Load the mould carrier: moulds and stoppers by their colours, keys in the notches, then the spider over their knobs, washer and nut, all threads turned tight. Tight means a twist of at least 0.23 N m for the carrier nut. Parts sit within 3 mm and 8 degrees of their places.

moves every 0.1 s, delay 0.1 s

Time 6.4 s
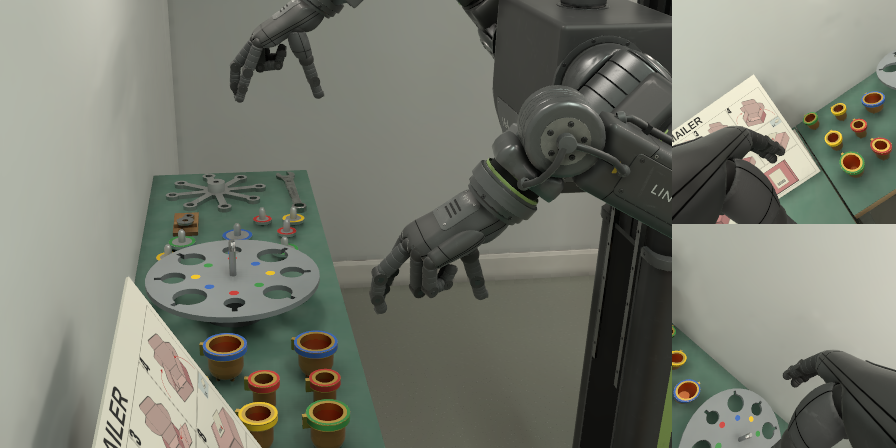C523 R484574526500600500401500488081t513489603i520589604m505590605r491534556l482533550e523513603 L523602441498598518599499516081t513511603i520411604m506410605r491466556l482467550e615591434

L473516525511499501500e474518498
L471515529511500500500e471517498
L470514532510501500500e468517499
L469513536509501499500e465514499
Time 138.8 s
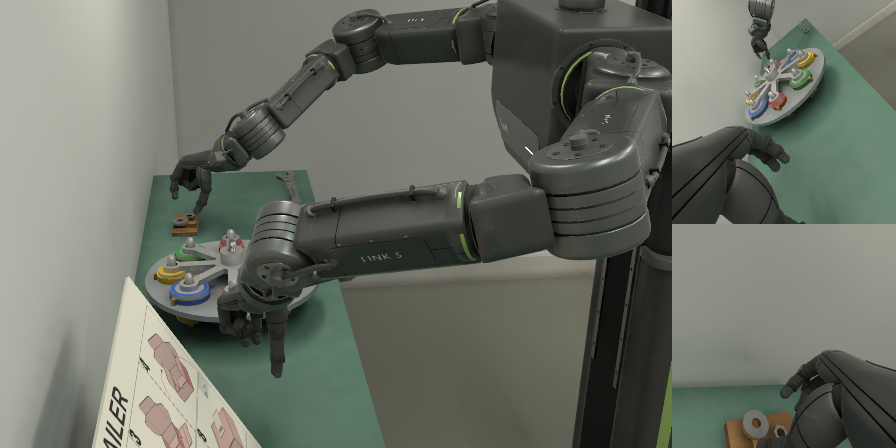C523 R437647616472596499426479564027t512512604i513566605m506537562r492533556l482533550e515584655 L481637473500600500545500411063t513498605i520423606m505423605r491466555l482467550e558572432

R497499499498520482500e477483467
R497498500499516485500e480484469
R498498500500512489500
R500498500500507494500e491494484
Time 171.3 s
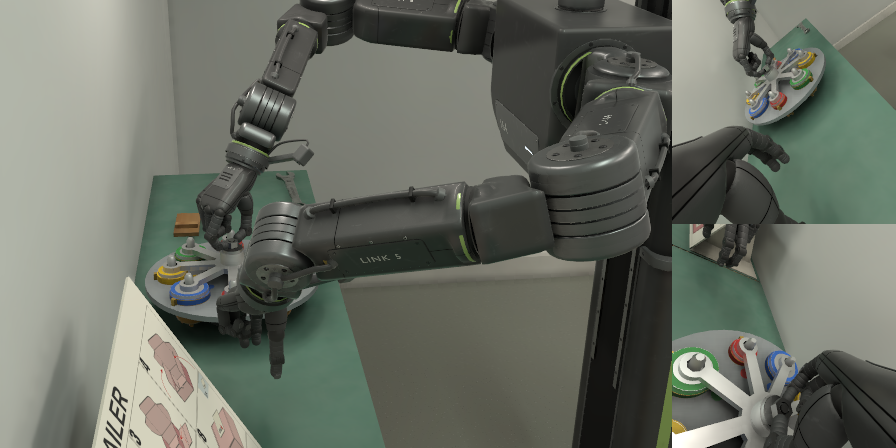C523 R465635542501600502428502431005t514527589i515552592m505537558r491533552l482533547e500565627 L481637472500600500545500411063t513498605i520423606m505423605r491466555l482467550e558572432

R502498501499567502500r500500498e493498456
R502498500499568502500e496478442
R502498501500561502500t500504498i501495497m500500499l500500499e500468436
R501498501501539502500t500501500i500499500m500500501r500500501l500500501e503474453
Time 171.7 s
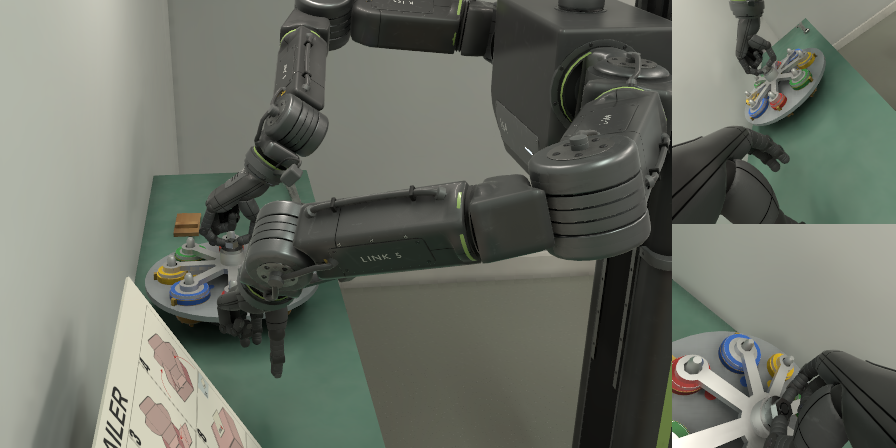C523 R465635542501600499400501506006t514526590i515552592m505537555r492533550l482533545e498565614 L481637473500600500545500411063t513498605i520423606m505423605r491466555l482467550e558572432

Rt501500500i500501500l500500501
Rt501499500i500502500
R500499502501493499500t501498500i500502500
R500499501501472499500t500497500i499503500e501492518
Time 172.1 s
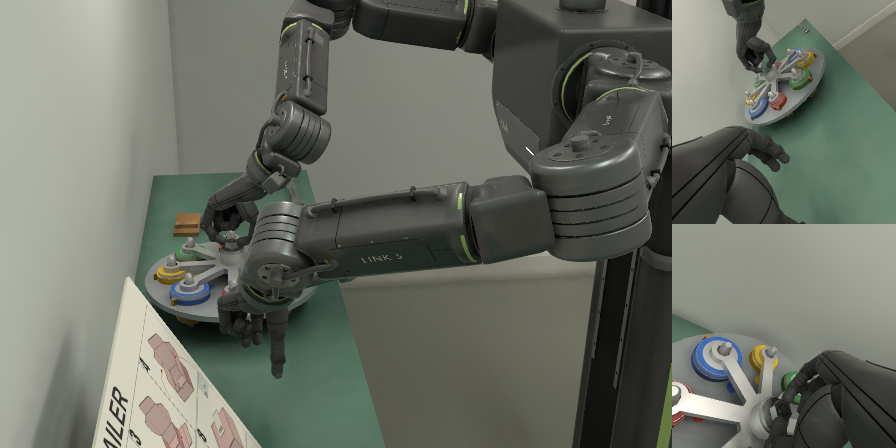C523 R465635542499600500404499529008t514525590i515553592m505537556r492533551l482533546e499558603 L481637473500600500545500411063t513498605i520423606m505423605r491466555l482467550e558572432

R500499500500451500500t500497501
R501499500500438500500t500497500e503492542
R501499501500435500500t500500499i500502499m500500502r500500501l501500501
R501499501500437500500t500501499m500500504r500500503l501499502
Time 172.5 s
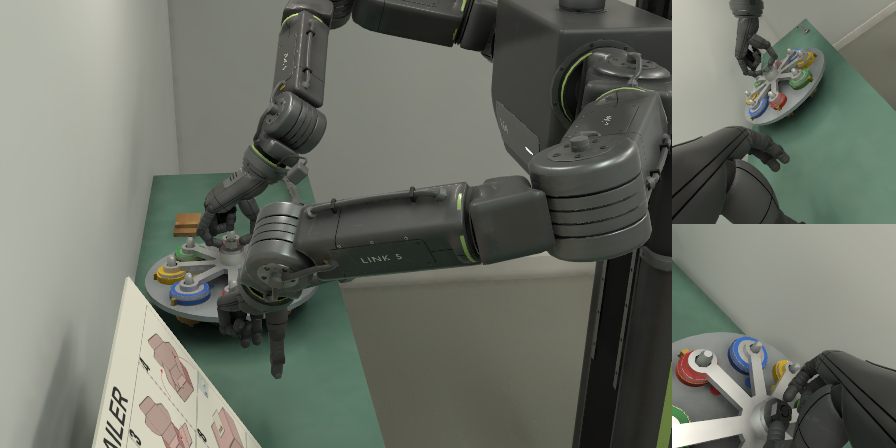C523 R465635541500600501404500471013t514521591i514556592m505537556r492533551l482533546e499555612 L481637473500600500545500411063t513498605i520423606m505423605r491466555l482467550e558572432

R501499501500441499500t500501500m500500505
R500499500499448500500r500501503e502499511
R499497499498455501500m500500502r500500501l500500501e499520516
R499498499498459501500m500500501r500500501l500500501e497546522
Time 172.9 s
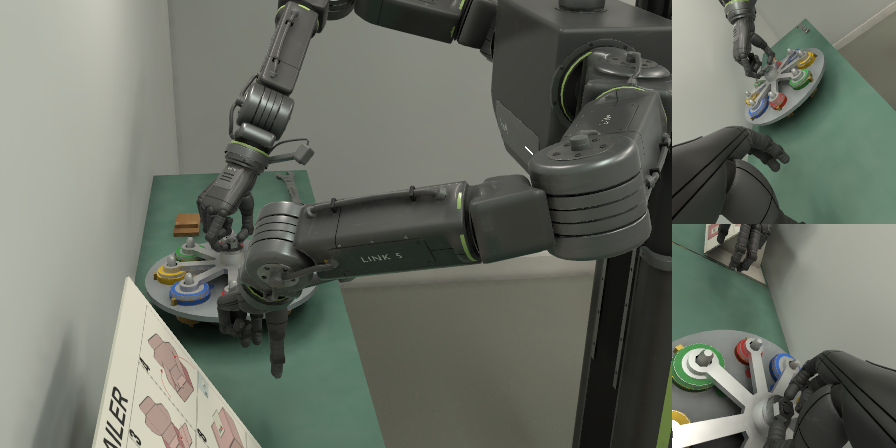C523 R465635541500600502446502416013t514522590i514558591m505537561r492533554l482532548e501553621 L481637472500600500545500411063t513498605i520423606m505423605r491466555l482467550e558572432

R500499500499456500500m500500501r500500501l500500502e497565518 Le498501502
R501500502500447499500t500503499i500497499m499500500r500501500l500500501
R502499502499449499500t500501500i500499500m500500501r500500501
R503499500498467499500t500504500i500496500
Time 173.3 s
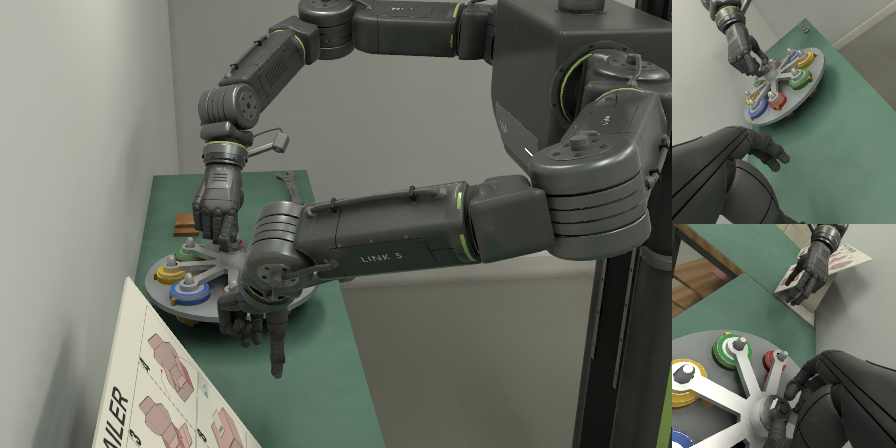C523 R464635541500600502500502400011t514523590i514556591m505537562r492534555l482532550e500571626 L481637473500600500545500411063t513498605i520423606m505423605r491466555l482467550e558572432

Ri500496501
R501499501i500495500
R501499502500511501500t500498500i500495500
R500500502501532501500t500499499i500499499
